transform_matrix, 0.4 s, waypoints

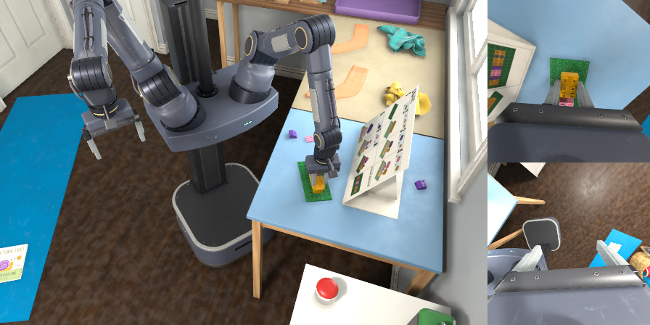R 299 -402 1182, 0 0 -100, 0 -100 0, 110. L 475 176 829, 0 1 -100, -44 -90 -1, 31. Base. Camera 1062 -450 1886, -58 32 -75, 51 86 -3
right matrix: 1.000 0.000 -0.001 0.299 0.000 -1.000 0.001 -0.402 -0.001 -0.001 -1.000 1.182; gripper: 0.110
left matrix: 0.899 -0.438 0.002 0.475 -0.438 -0.899 0.005 0.176 -0.001 -0.005 -1.000 0.829; gripper: 0.031
base: 0.000 0.000 0.000

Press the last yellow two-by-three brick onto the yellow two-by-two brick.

right matrix: 1.000 0.000 -0.003 0.300 0.000 -1.000 0.000 -0.401 -0.003 0.000 -1.000 1.182
left matrix: 0.898 -0.440 0.002 0.475 -0.440 -0.898 -0.002 0.176 0.003 0.001 -1.000 0.820; gripper: 0.000
